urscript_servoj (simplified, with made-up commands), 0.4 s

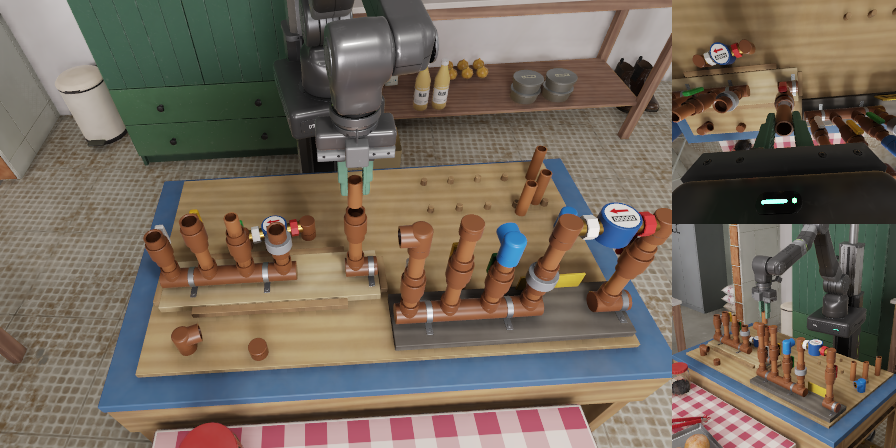R joints 3 42 62 0 76 9, 644 -94 264, 0 0 -100, 20 98 0, 23. Torso joints 528. Base. Camera 1144 -236 763, -65 14 -75, 25 97 -3
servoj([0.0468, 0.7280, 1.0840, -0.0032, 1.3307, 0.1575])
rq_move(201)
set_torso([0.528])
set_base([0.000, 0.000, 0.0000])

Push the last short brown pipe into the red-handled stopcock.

servoj([0.0464, 0.7339, 1.0971, -0.0048, 1.3089, 0.1566])
rq_move(255)
set_base([0.000, 0.000, 0.0001])
